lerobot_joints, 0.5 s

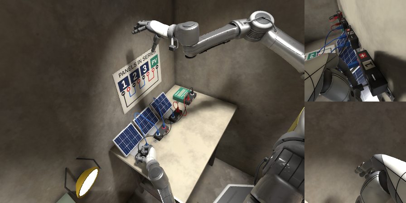R joints 112 29 -87 82 27 -54 89, 787 162 594, 73 17 -66, 61 28 74, 104, tips 9 -10 133, 25 112 135, 7 113 135, -11 113 131. L joints 0 55 -27 100 -28 -6 3, 632 408 65, 87 33 -36, -36 93 -2, 1, tips 18 -39 122, 19 -62 124, 7 -49 68, -11 -47 60. Torso joints 740. Base. Camera 124 628 915, 61 -43 -66, -64 -76 -10
{"right_j1.pos": 112.5, "right_j2.pos": 29.1, "right_j3.pos": -87.3, "right_j4.pos": 81.6, "right_j5.pos": 27.3, "right_j6.pos": -54.1, "right_j7.pos": 88.7, "right_grip.pos": 100, "right_thumb_x.pos": 8.8, "right_thumb_y.pos": -10.0, "right_thumb_z.pos": 133.1, "right_index_x.pos": 24.9, "right_index_y.pos": 112.3, "right_index_z.pos": 134.9, "right_middle_x.pos": 6.5, "right_middle_y.pos": 112.7, "right_middle_z.pos": 135.3, "right_ring_x.pos": -11.4, "right_ring_y.pos": 113.1, "right_ring_z.pos": 131.3, "left_j1.pos": 0.3, "left_j2.pos": 54.7, "left_j3.pos": -26.5, "left_j4.pos": 100.2, "left_j5.pos": -28.4, "left_j6.pos": -6.4, "left_j7.pos": 3.3, "left_grip.pos": 0, "left_thumb_x.pos": 17.7, "left_thumb_y.pos": -38.7, "left_thumb_z.pos": 122.4, "left_index_x.pos": 18.9, "left_index_y.pos": -61.7, "left_index_z.pos": 123.7, "left_middle_x.pos": 6.8, "left_middle_y.pos": -49.2, "left_middle_z.pos": 67.7, "left_ring_x.pos": -11.1, "left_ring_y.pos": -47.2, "left_ring_z.pos": 59.6, "t1.pos": 739.7, "forward.pos": 0.0, "left.pos": 0.0, "turn_left.pos": 0.0}

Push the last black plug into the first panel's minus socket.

{"right_j1.pos": 112.4, "right_j2.pos": 29.0, "right_j3.pos": -87.3, "right_j4.pos": 81.4, "right_j5.pos": 27.3, "right_j6.pos": -54.0, "right_j7.pos": 88.7, "right_grip.pos": 100, "right_thumb_x.pos": 8.8, "right_thumb_y.pos": -9.9, "right_thumb_z.pos": 133.1, "right_index_x.pos": 24.9, "right_index_y.pos": 112.2, "right_index_z.pos": 134.9, "right_middle_x.pos": 6.5, "right_middle_y.pos": 112.7, "right_middle_z.pos": 135.4, "right_ring_x.pos": -11.4, "right_ring_y.pos": 113.0, "right_ring_z.pos": 131.4, "left_j1.pos": 0.6, "left_j2.pos": 55.2, "left_j3.pos": -27.2, "left_j4.pos": 99.9, "left_j5.pos": -27.6, "left_j6.pos": -6.3, "left_j7.pos": 3.8, "left_grip.pos": 0, "left_thumb_x.pos": 20.2, "left_thumb_y.pos": -55.3, "left_thumb_z.pos": 114.8, "left_index_x.pos": 21.9, "left_index_y.pos": -46.7, "left_index_z.pos": 116.1, "left_middle_x.pos": 6.8, "left_middle_y.pos": -49.2, "left_middle_z.pos": 67.8, "left_ring_x.pos": -11.1, "left_ring_y.pos": -47.2, "left_ring_z.pos": 59.5, "t1.pos": 739.7, "forward.pos": 0.0, "left.pos": 0.0, "turn_left.pos": 0.0}
